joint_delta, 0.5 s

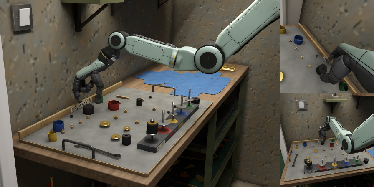R joints -16 35 67 9 -66 -15, 758 249 70, 0 0 -100, 87 50 0, 31, tips 20 22 149, 20 90 150, 8 52 89, -13 48 80. Torso joints 711. Base. Camera -164 1154 514, 57 -76 -31, -80 -60 1

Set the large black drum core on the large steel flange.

R500497461503543493499t500500500i499500500m500500500r500500500 B500500500
